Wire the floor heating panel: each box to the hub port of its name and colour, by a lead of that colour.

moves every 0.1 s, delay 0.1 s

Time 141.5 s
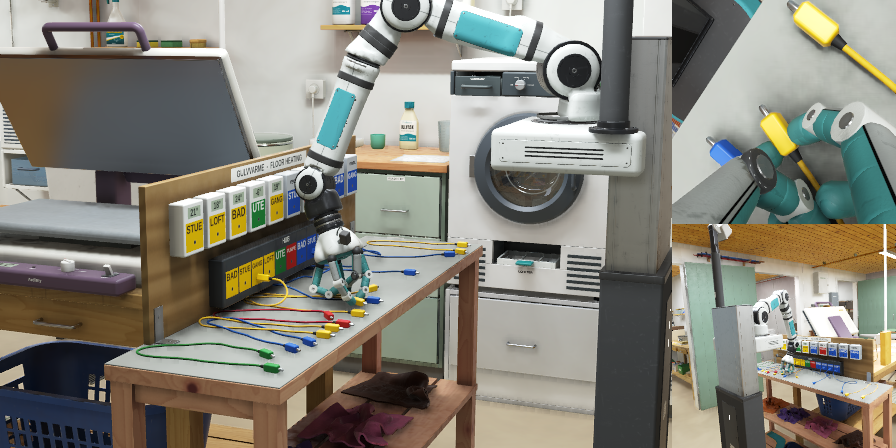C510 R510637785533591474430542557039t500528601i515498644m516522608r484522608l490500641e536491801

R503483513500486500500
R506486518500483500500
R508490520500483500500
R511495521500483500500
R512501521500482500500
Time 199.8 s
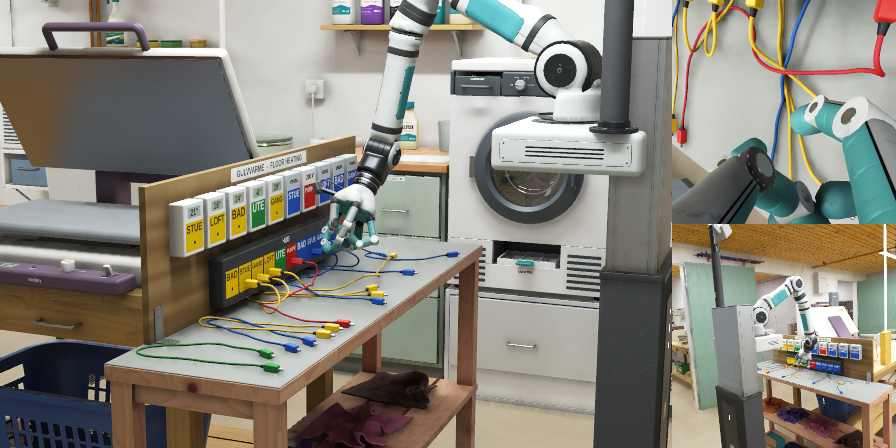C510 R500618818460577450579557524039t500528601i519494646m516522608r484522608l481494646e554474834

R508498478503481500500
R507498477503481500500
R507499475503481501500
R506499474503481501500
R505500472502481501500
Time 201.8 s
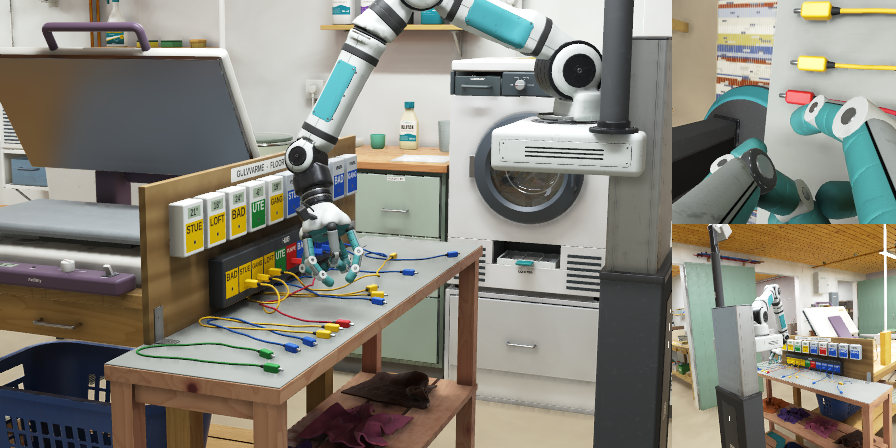C510 R501620752526587458475548584039t500528601i519494646m516522608r484522608l481494646e541481788

R492505469500481504500
R491506470500481504500
R492507473500481503500
R492508475499481503500
R491508478499482503500
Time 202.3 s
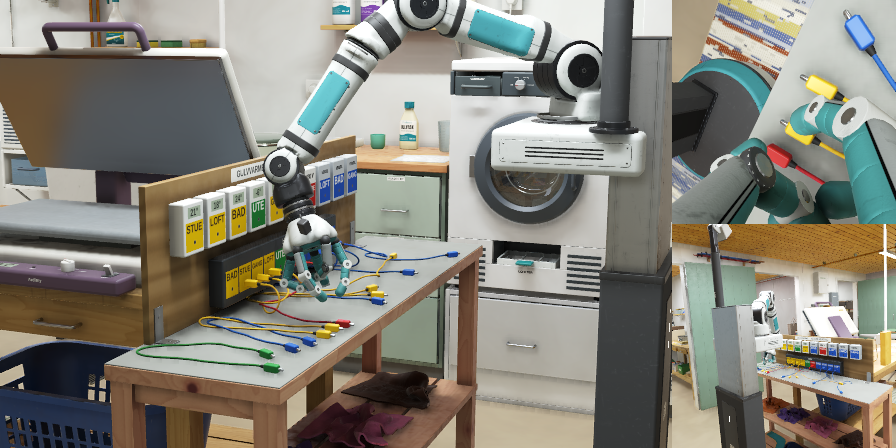C510 R496623736535589469444546569039t500528600i519494646m516522608r484522608l481494646e539490775

R491509480499482503500
R492509484499481504500
R493510488498481504500
R493510493498482503500
R495510496499484502500
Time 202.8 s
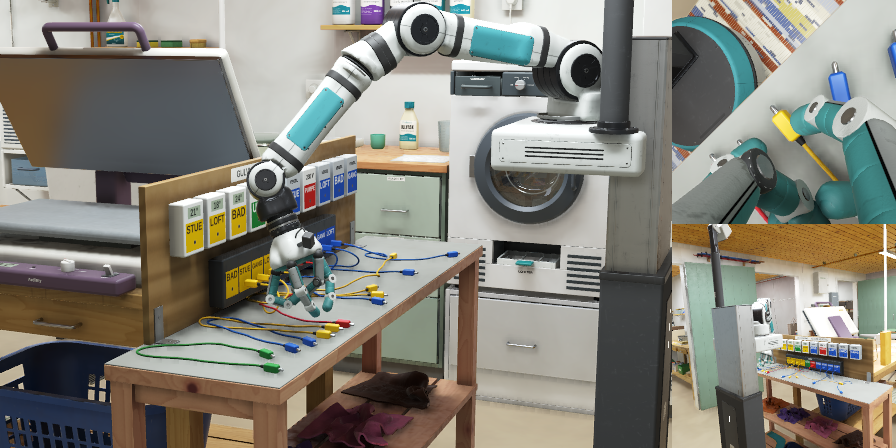C510 R492628727538590480422543545039t500528600i519494646m516522608r484522608l481494646e538502767

R497506499499491502500
R500502500499497501500
hold
hold
R503505505500500500500
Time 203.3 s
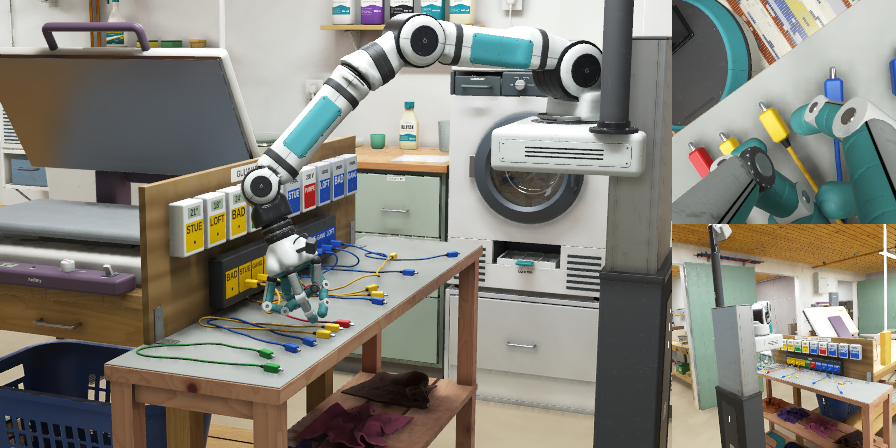C510 R490630727539591484416542534039t500528600i519494646m516522608r484522608l481494646e538507766

R505511508501499500500
R505515508
R503517504
R502515502
R502511501
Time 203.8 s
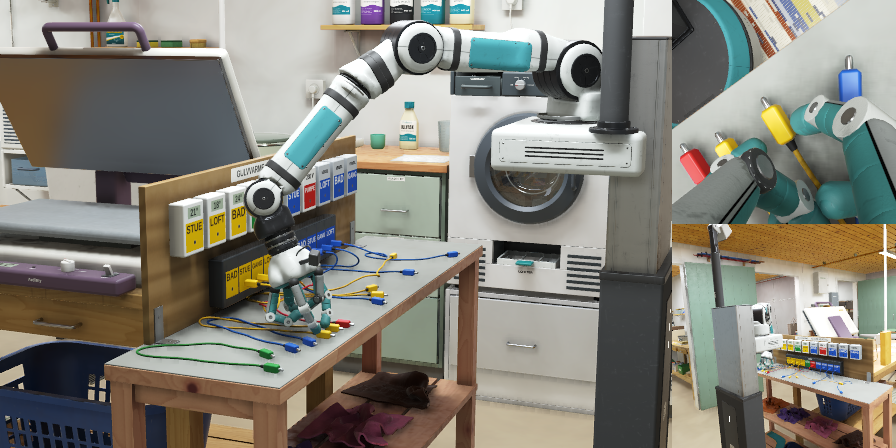C510 R491637729540591485416542534039t500528600i519494646m516522608r484522608l481494646e537511766

R502506501
hold
Ri500499500
hold
Ri492502500l508502500
Ri484505491l516505491
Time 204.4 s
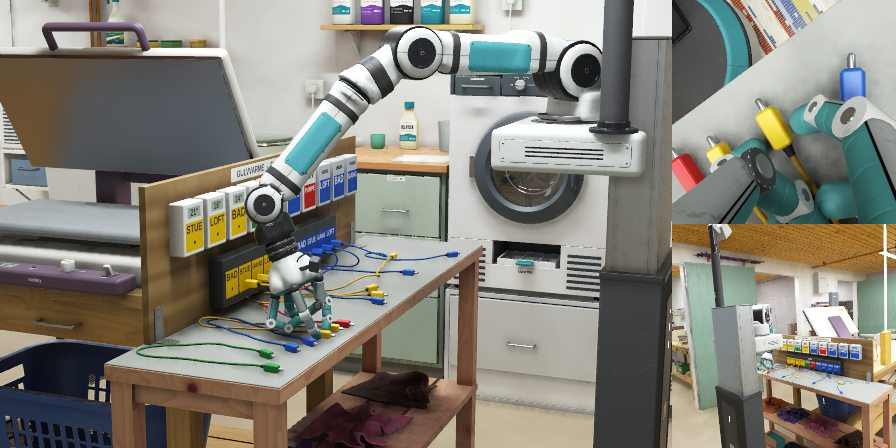C510 R492639729539591485416542534039t500528601i519494646m516522608r484522608l481494646e537513766

Ri484506490l516505490
Ri484506490l516505490
Ri484503489l517502489
Rl517499489
Ri484501489
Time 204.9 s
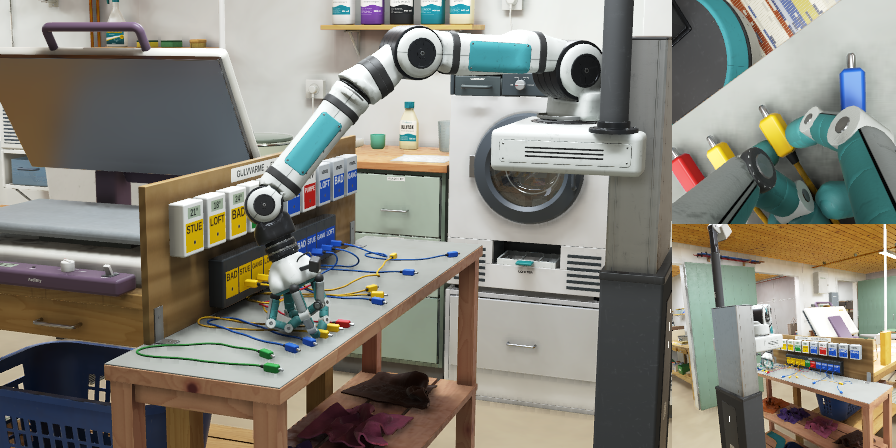C510 R492639729539591485416542534039t500528600i512499644m516522608r484522608l488499643e537513766

hold
Ri483501489
hold
hold
R499493501500501500500
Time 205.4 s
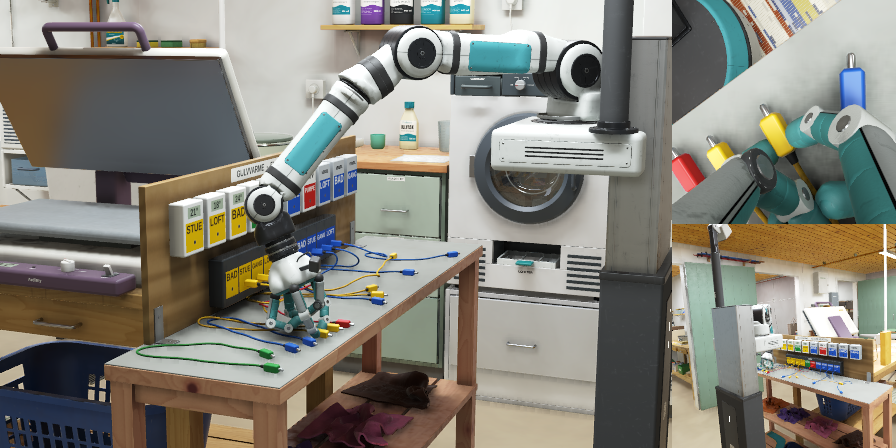C510 R492639729539591485416542534039t500528601i513498643m516522608r484522608l488498643e537513766

R495486500500504500500
R489481498500509501500
R485482496500513500500
R480486493499516500500
R477493491499516500500
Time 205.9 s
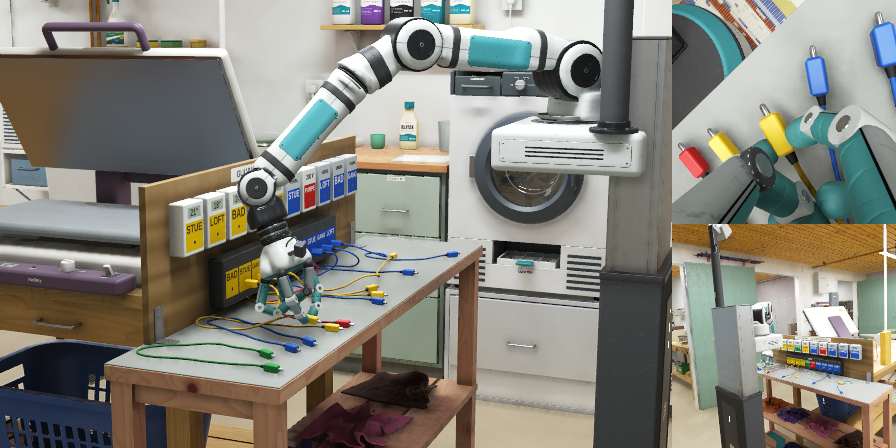C510 R486631728536591479422542546039t500528600i512498643m516522608r484522608l488498643e537509768

R478502490500516500500
R481510490500516500500
R488515492500515500500
R494516495500512501500
R499514497500507501500
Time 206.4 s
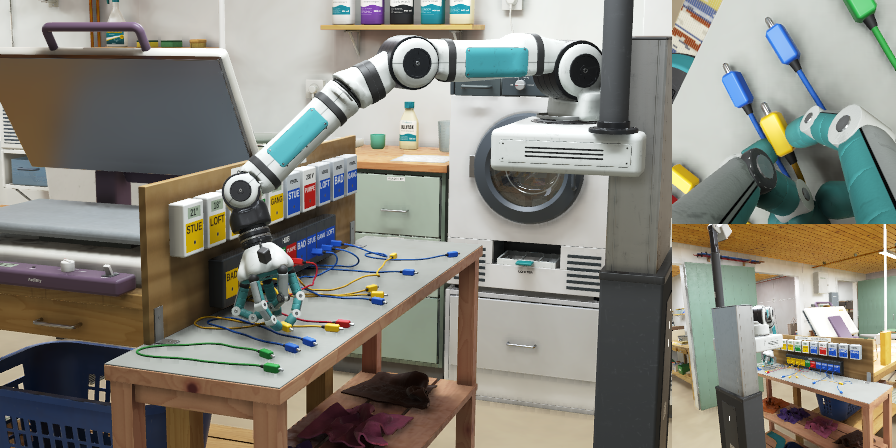C510 R476635722530591470438542566039t500528600i512498643m516522608r484522608l488497643e535518769

R501511499500503501500
R502507500
hold
hold
hold
Ri508497500l492497500
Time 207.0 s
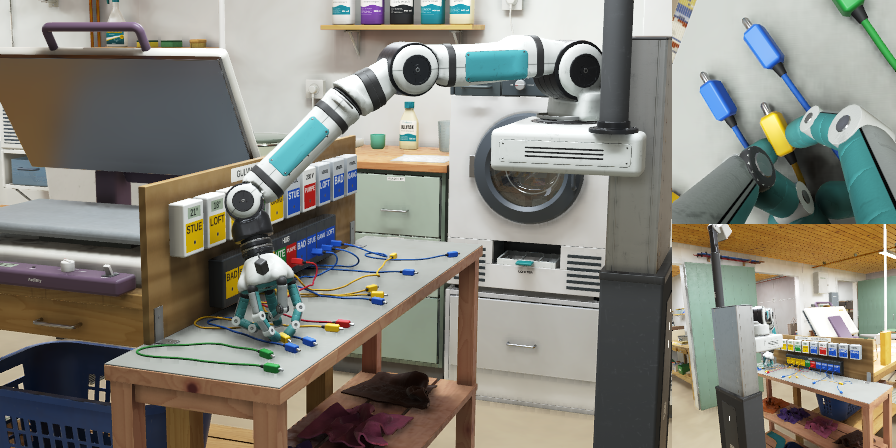C510 R475639722528591469441542569039t500528600i512498643m516522608r484522608l488497643e535521769

hold
Ri508497500l492498500
Ri509497500l492498499
Ri503498502l496499502
Ri499499503l500499503
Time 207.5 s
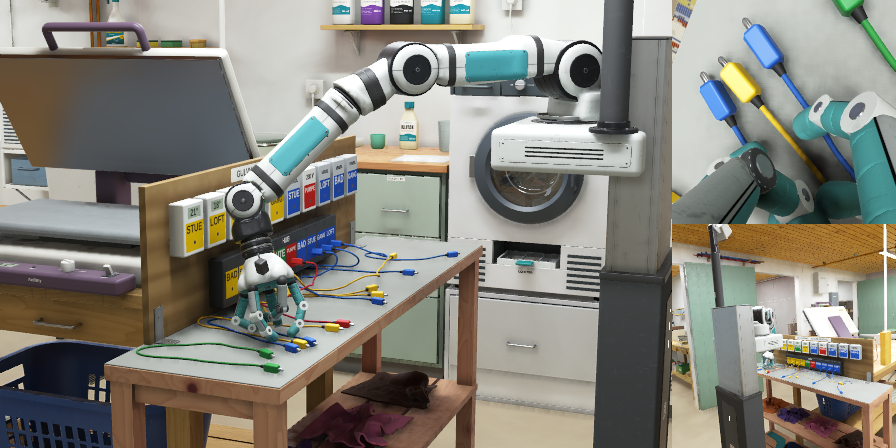C510 R475639722527591469441542569039t500528600i521495643m516522608r484522608l480494642e535521769

Ri496500502l504501502
Ri497500502l503500502
hold
hold
R506491498
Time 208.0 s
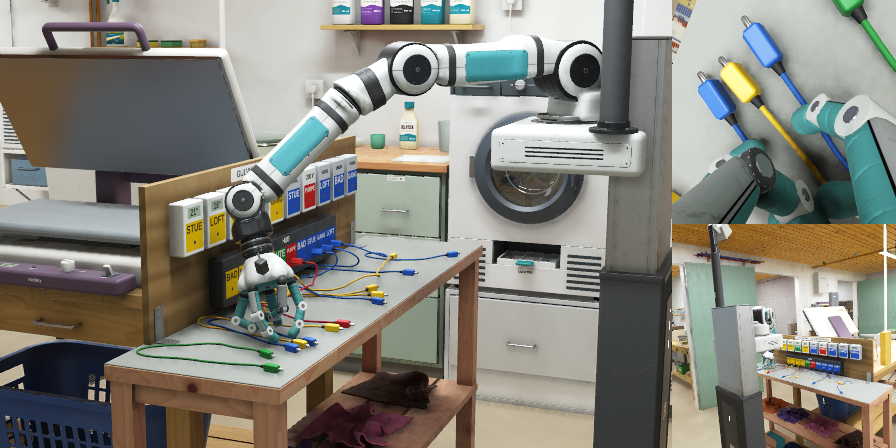C510 R475638722527591469441542569039t500528601i520494646m516522608r484522608l480494646e535521769

R511483495
R516478492499501500500
R518480491
R516488493
R512499495
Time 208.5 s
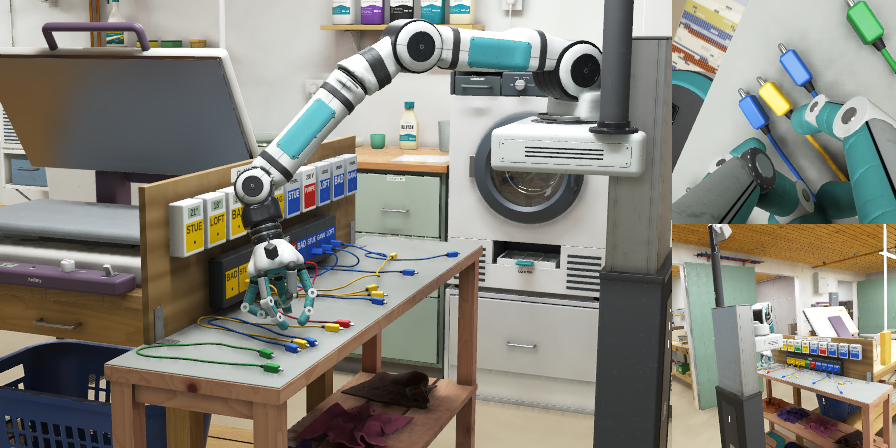C510 R481630719527591467442542569039t500528600i520494647m516522608r484522608l480494646e537508767

R507503497
hold
hold
hold
R504503508
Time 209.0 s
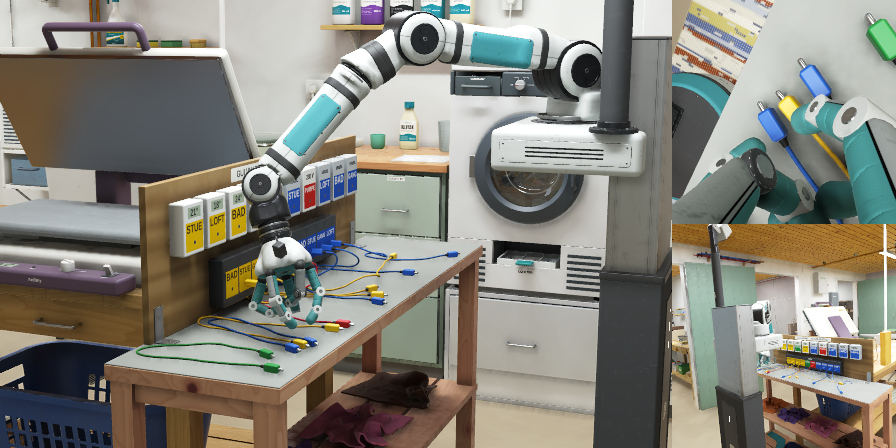C510 R484630717527591468442542569039t500528601i520494647m516522608r484522608l480494646e538506766

R507507515
R507511516
R506515512
R504515507
R502513503
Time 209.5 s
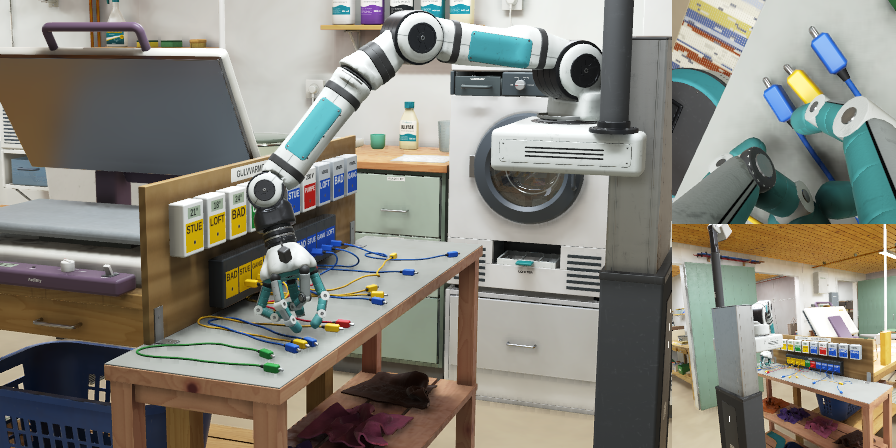C510 R486635723527591467442543569039t500528600i520494647m516522608r484522608l480494646e537507768

R501507501
R503503502
R507499506
R511499509
R514500511
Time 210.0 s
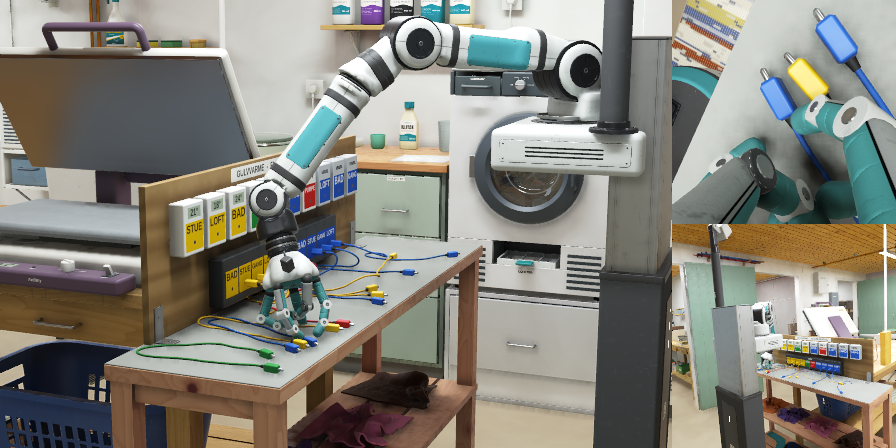C510 R487638724527591468442542569039t500528600i520494647m516522608r484522608l480494646e537508768

R513500511
R509497507
R504495503
hold
R501499500
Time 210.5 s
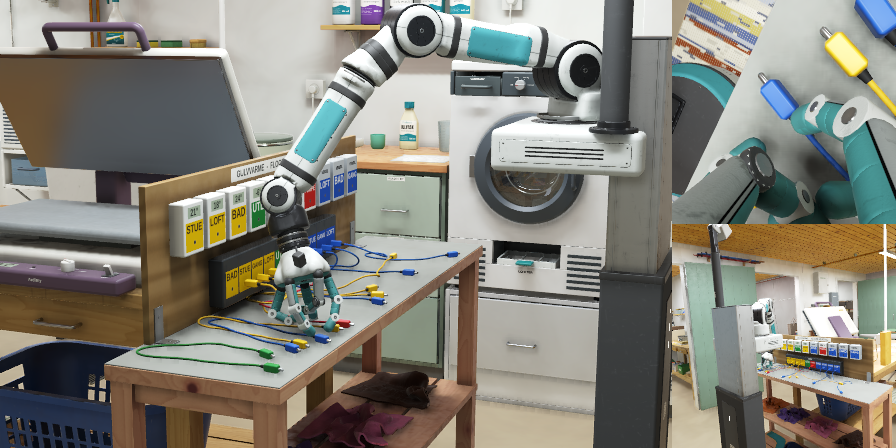C510 R492637728527591467442542569039t500528600i520494647m516522608r484522608l480494646e537502770

hold
hold
R500493498500504500500
R499486495500508500500
R496481491500511500500
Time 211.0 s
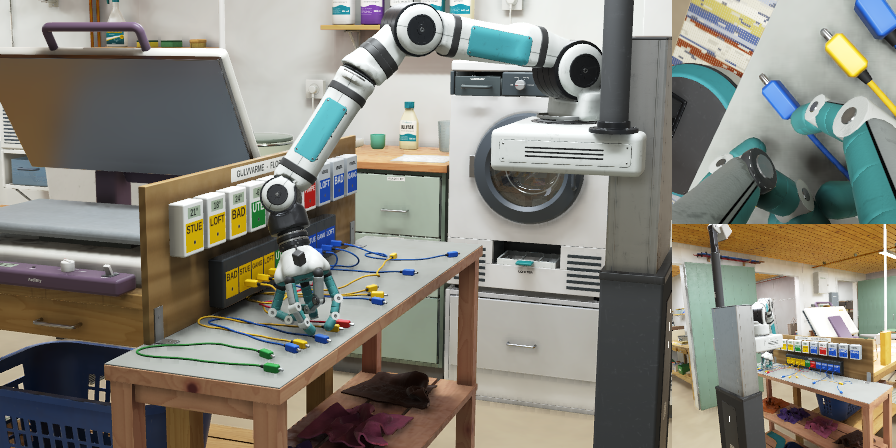C510 R492636728527591467443542571039t500528600i520494647m516522608r484522608l480494646e537501770

R496482489500513500500
R494486489500515500500
R496493490500515500500
R497502493500513500500
R500508497500510500500
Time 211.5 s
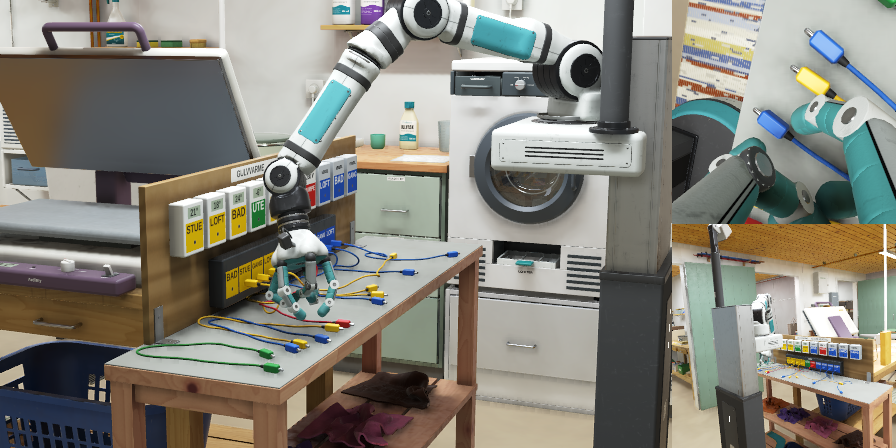C510 R488628722518591462462542582039t500528600i520494647m516522608r484522608l480494646e540494769

R501507499500506500500
hold
hold
hold
R504502503500493501500
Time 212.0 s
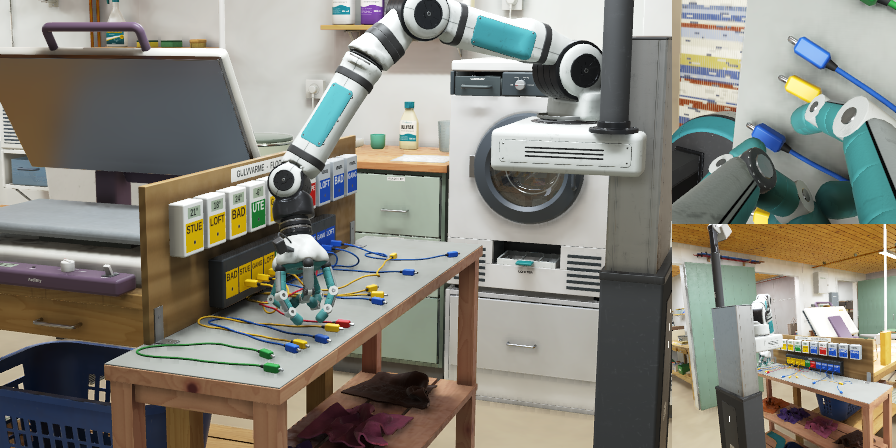C510 R488630721514591460470542586039t500528600i520494647m516522608r484522608l480494646e540495769

R507504505500486501500
R508505504500483500500
R506506503500482500500
R505507503500481500500
R504509502500481500500
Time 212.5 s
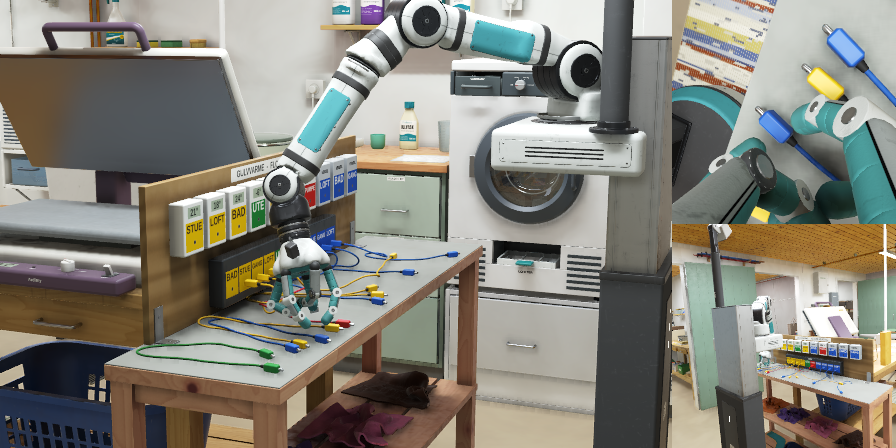C510 R491632723524591465448542575039t500528601i520494647m516522608r484522608l480494646e539498768

R502509501500483500500
R502510501500486500500
R502511501500492501500
R502511500
R501507501
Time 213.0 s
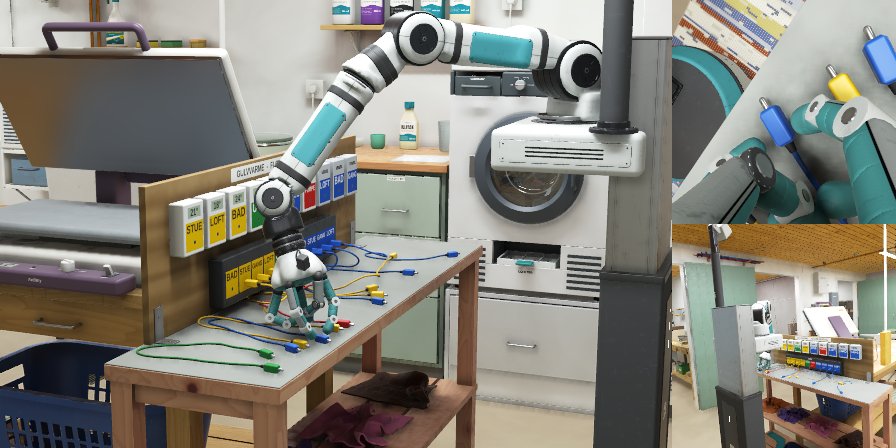C510 R492637723531591472432542560039t500528600i520494647m516522608r484522608l480494646e538506766

R501503501
hold
R501500500
Rl508503500
Ri489503497l515505492
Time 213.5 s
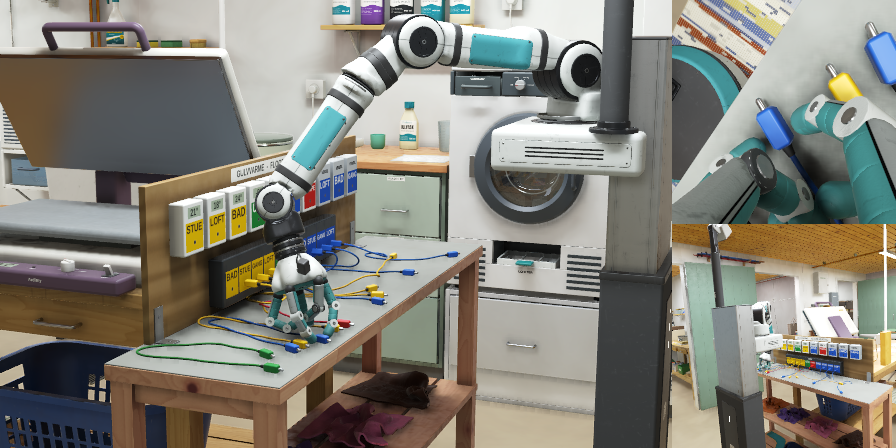C510 R491639723531591472432542561039t500528601i520494647m516522608r484522608l481494646e537508766

Ri484505491l516505490
Ri484505490l516505489
Ri484504490l515504489
Ri483501490l516502489
Ri482499490
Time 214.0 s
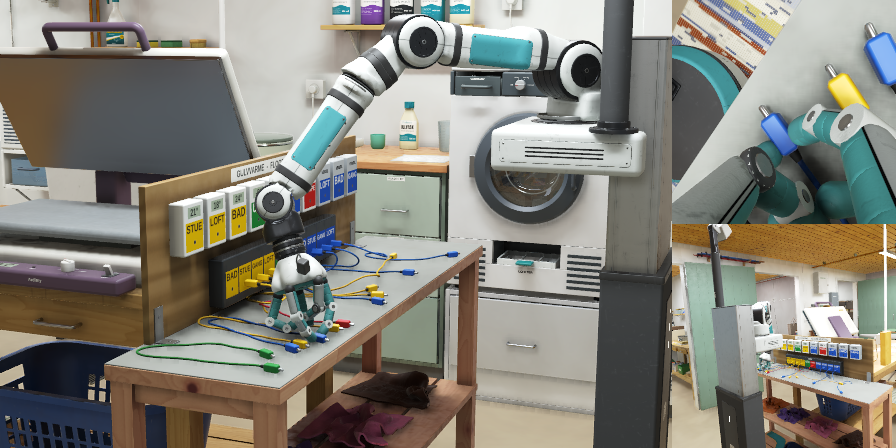C510 R491639723531591472432542561039t500528600i514498644m516522608r484522608l490500642e538508766

hold
hold
Ri483501489
hold
hold
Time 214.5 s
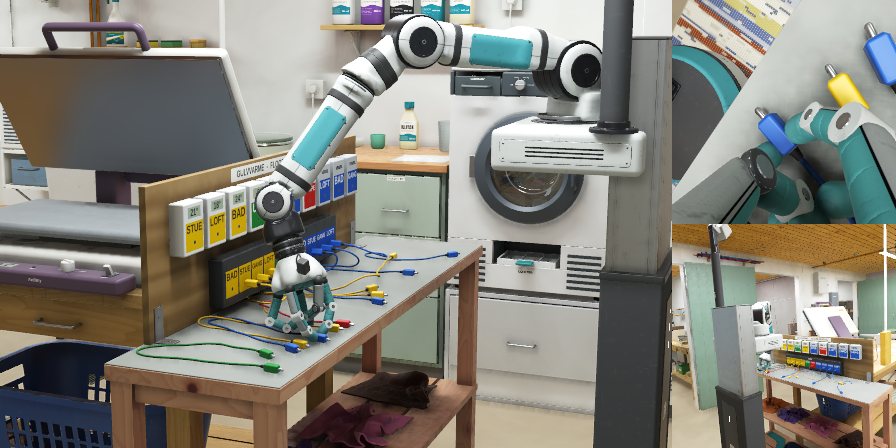C510 R491639723531591472432542561039t500528600i514496644m516522608r484522608l489500642e538508766

R500492503499499500500
R499483506499497500500
R499476512500493500500
R501474519501488500500
R503474530500485500500
